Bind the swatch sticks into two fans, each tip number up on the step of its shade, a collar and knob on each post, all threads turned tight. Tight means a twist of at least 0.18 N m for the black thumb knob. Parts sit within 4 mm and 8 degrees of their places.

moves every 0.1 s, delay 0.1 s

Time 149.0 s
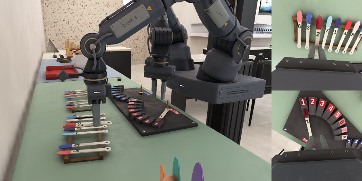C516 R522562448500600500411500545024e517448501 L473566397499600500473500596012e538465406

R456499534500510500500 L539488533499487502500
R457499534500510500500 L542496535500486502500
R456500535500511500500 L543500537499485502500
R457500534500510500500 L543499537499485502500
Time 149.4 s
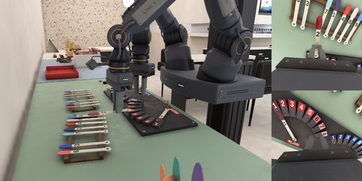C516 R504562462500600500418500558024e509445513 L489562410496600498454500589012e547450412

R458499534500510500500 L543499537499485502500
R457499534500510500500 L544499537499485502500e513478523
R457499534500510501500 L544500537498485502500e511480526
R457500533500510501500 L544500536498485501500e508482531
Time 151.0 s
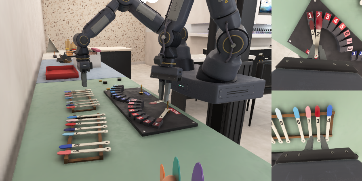C516 R434570515501600499463501593024e485460548 L528564443493599489419500558012e555431445

R497505502
R500501500
hold
hold
hold
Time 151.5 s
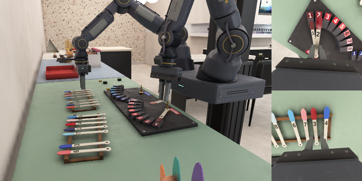C516 R432573516500600500463500593024e483463547 L528564443493599489419501558012e555431445

hold
R501499499 L501500499
hold
R501499499 L501500499
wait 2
R502501499 L502500500
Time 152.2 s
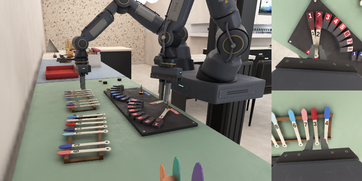C516 R432572516500600500463500593024e483463547 L528564443493599489419501558012e555431444

R502504499
R502508499 L502500501
R501510500
R501509500 L501501500
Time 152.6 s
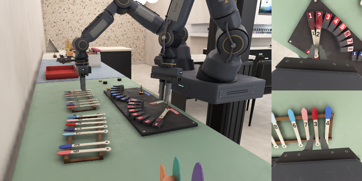C516 R432574516500600500463500593024e483464546 L529564443493599489419500559012e555431445

R501506500500500500476 L501503500
R501502500 L501504500
L501503500
L501503501
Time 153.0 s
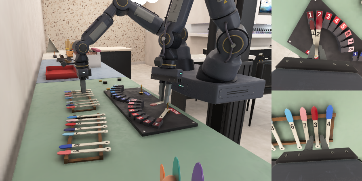C516 R432578516500600500463500593024e482466546 L529565443493599489419501558012e554431446

L502503501
hold
hold
hold
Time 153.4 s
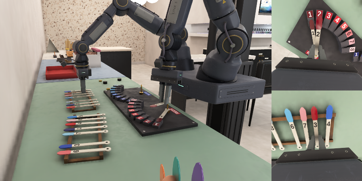C516 R432577516500600500463500593012e482466546 L529566443493599489419500558012e552432448

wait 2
L502502501
L502504501
L501506501501500500500
L502507501502500499500
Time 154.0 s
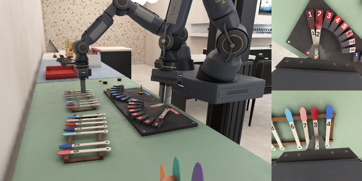C516 R432577516500600500463500593012e482466546 L529567443492599489419500558012e551432449

L501509500503500498500
R501498500 L501511500505500496500
R501491500 L501511500506500496500
R502482499 L501510500505500497500
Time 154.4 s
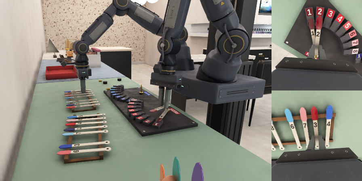C516 R432577516500600500463500593012e482465546 L529571443497600494419501558012e546437440

R508472498 L501507500504500498500
R516466496499499500500 L501505500503500498512
R528470491499497501500 L501503500
R538478487500496501500 L501502500
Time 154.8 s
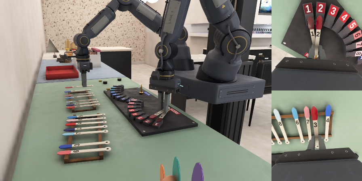C516 R437565514499600499462500593012e489454548 L529574443500600500419500558012e544440434

R546489484500496501500 L501501500
R551495480499496501500 L501499500
R551499478499496501500 L501490500
R550500476499496501500 L500481499
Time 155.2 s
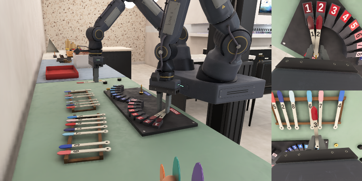C516 R456561507497600499457500590012e498445545 L529574443500600500419500558024e546439433

R549500475499496501500 L498472497500501500500
R548499473499495501500 L496470492500503500500
R547499471499495501500 L489479483500506500500
R545499470499495502500 L482492473500509500500
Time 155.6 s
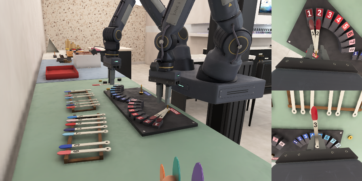C516 R474561497496600497452500588012e503441539 L528565441500600500420500560024e557434428

R543500469499496502500e515494474 L473498466500512500500
R543499467499496501500 L467499462500514500500
R542499465499495501500 L463500464500515500500
R541500464499495501500 L460500468500515500500e489520478
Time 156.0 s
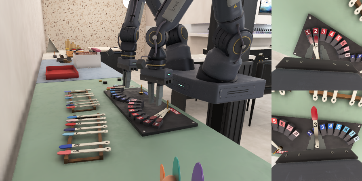C516 R495561482493600496446500584012e512437524 L515562426500600500433500574024e557439417

R540500463499496501500 L457499473500516500500e485522481
R537499462499496501500 L456499477500515501500e482522486
R537499459499495501500 L453499482499516501500e478524489
R535499459499495501500 L452500486499515500500e475526493
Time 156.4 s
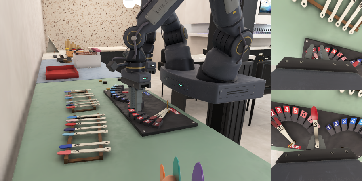C516 R509561467492600494441500581012e519438514 L499562415500600501449500586024e552446411

R533500459498496501500 L448503491500515500500
R529500462498496501500 L449508495500515501500
R522502470499497501500 L456515499499513501500
R516503478499498501500 L463521502499510501500
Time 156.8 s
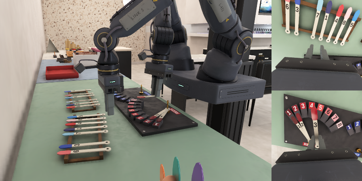C516 R523562450491599492436500577012e527441503 L478564411501600501469500595024e540459409

R508504489499499500500 L476520503499506501500
R503503496 L487513502500503501500
L495505501
hold
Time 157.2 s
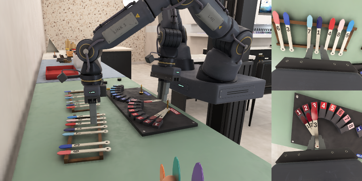C516 R527563444491599491434500575012e530444498 L466572411500600500479500598024e531470410

hold
L501499501499500500500
hold
hold
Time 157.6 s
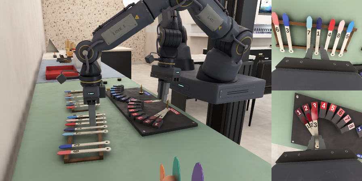C516 R527563443491599491434500575012e530444498 L466573411500600500479500598024e531470410

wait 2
R500500502 L500499502
hold
R501499502
hold
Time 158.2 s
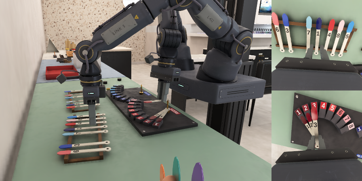C516 R527563444491599491434500575012e530444498 L466573411500600500479500598024e531470410

hold
R500500501 L501501501
R500501502 L502504502
R501502502 L502508502500499500500
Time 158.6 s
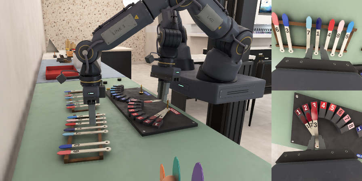C516 R527563444491599491434500575012e530444498 L466573411500600500479500598024e531470410

R501502501 L501510502
R501503501 L501509501
R500503501 L500506501500500500476
R501503502
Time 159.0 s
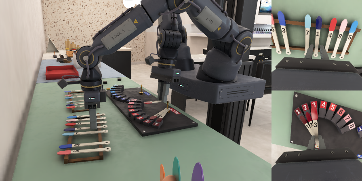C516 R527565444491599491434500575012e530444497 L466577412500600500478500598024e530472410

R501502502 L501500501
hold
hold
R502500502
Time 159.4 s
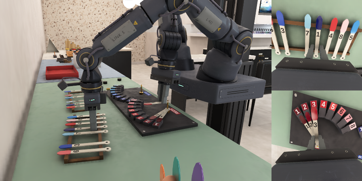C516 R527566444490599491434500575012e530445497 L466578411500600500478500598013e530473410

hold
hold
R501500502
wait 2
L500499501
hold
R501501502
R501503502
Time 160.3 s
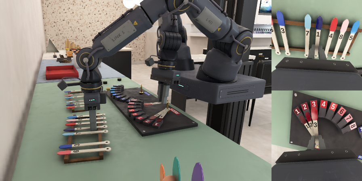C516 R527566444490599491434500575012e530445496 L466578411500600500478500598012e530473410

R501506502501500500500
R501507502502500499500
R501508501503500497500
R501509501504500495500
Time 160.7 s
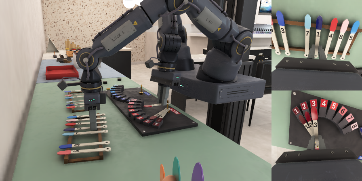C516 R527568444491599493434500575012e529448494 L466578411500600500478500598012e530473410

R501509501504500495500
R501509501503500496500
R501507501503500497500
R500505501502500497512
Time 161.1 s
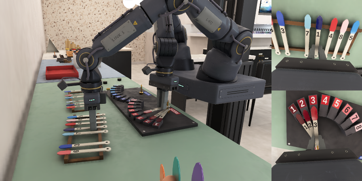C516 R527573444498600498434500575012e523452493 L466578411500600500478500598012e530473410

R500503501
hold
hold
R501498501
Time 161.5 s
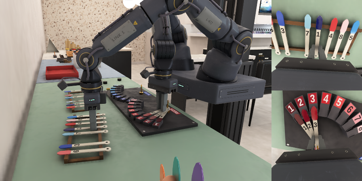C516 R527574444500600500434500575024e522453492 L466578411500600500478500598012e530473410

R501489501
R500480502
R497473503
R493472505
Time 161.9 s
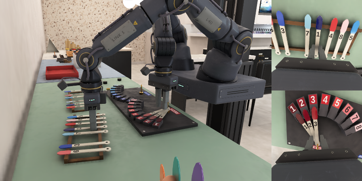C516 R527570444500600500434500575024e522451495 L466578411500600500478500598012e530473410

R484482510500502500500
R473493515500503500500
R463499521500504500500
R457500525500505500500
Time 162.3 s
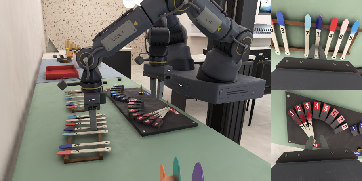C516 R520562448500600500436500577024e519446502 L466578411500600500478500598012e530473410

R453500526500506500500
R452500526500506500500e474503523
R454499526500505500500e476504523
R454499527500505501500e479504523 L501498501
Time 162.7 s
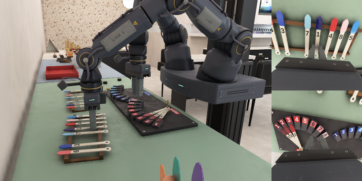C516 R501562458500600500442501582024e510446511 L466578411500600500478500598012e530473410

R453499527500506501500 L501491501
R453499526500506500500 L501482502
R452500526500506500500 L503471508500498501500
R454500526500505500500 L507466515500496501500
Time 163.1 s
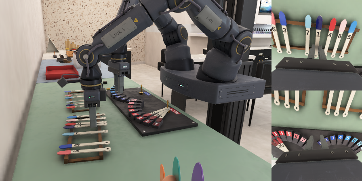C516 R481562469500600500449501586024e501448521 L466574412500600500478500598012e531470411

R455499526500505501500 L511469527500492501500
R454499526500505501500 L516478538500489501500
R455503525500505500500 L519489546499487501500e505478518
R455508525500506500500 L521496550499485501500e503480522
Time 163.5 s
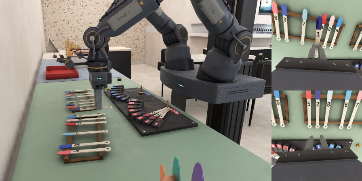C516 R461562480500600499456500590024e494452529 L470562422498600500468500595012e535458415

R461516521500505500500 L522500553499485502500
R470522517500504501500 L523500553499485502500
R482520511 L523499552499485502500
R491514506 L523499553499484502500
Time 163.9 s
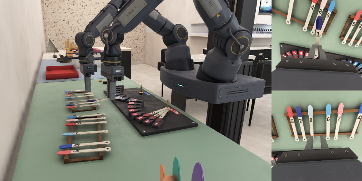C516 R444569489500600500463501593024e487460533 L479562444496600497449501586012e536449427

L523499553499484501500
R500501500 L522499551499484501500
L522500551499485502500
L522500551499485502500
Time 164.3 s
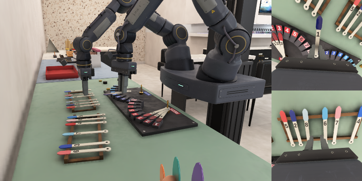C516 R441572490500600500463500593024e485463532 L489561466495600494430501571012e537443445

L522499552499485501500
L522499550499485501500
L522500549499485501500e506500541
L520501545499486501500e506502537
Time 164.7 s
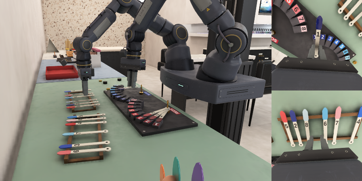C516 R441572490500600500463500593024e485463532 L498562488494599491416500554012e539441464

L516502535499489500500e504504529
L512504524499493500500e502505521
L506504513500496501500
L503503505
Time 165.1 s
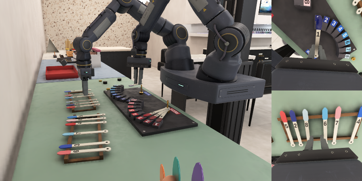C516 R441572490500600499463500593024e485463532 L505563503495599488408501540012e541442477

hold
hold
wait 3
R502499499 L501500499
L501500498
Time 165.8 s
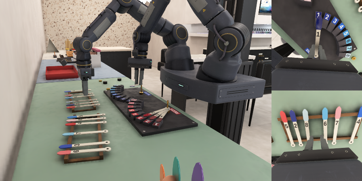C516 R441572490500600499463500593024e485463532 L505564505495599488408500539012e541442479

R501499499
R501499499
hold
hold
L502499500
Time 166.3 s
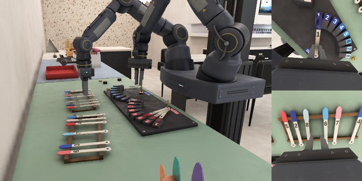C516 R441572490500600499463500593024e485463532 L505564504495599488408500539012e541442478

hold
L502500500
L502500500
L502501500
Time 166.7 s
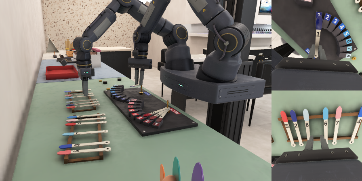C516 R441572490500600499463500593024e485463532 L505564504495599488408500539012e541442479

L502502500
L501503500
L501503500
L501503500
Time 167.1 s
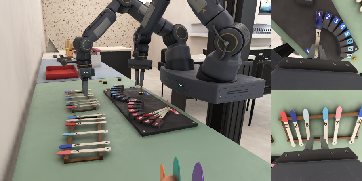C516 R441572490500600499463500593024e485463532 L506565504495599488408500539012e541443479

L501503500
hold
L501500500
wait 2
L502502500
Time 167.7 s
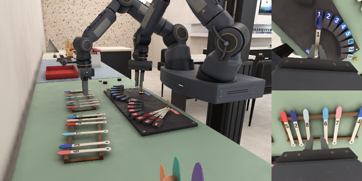C516 R441572490500600499463500593024e485463532 L506566505495599488408500539012e541444480

L502504500
L501505500
R502499496 L501506500502500499500
R509499479 L501509500504500498500
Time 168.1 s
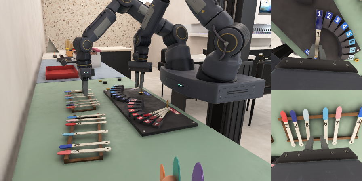C516 R441572490500600499463500593024e485463532 L506568505495599488408500539012e540444481

R516499462 L501511500505500498500
R517499460501500500500 L501511500506500498500
R514499469 L501511499506500498500
R507499485 L501509499505500498500
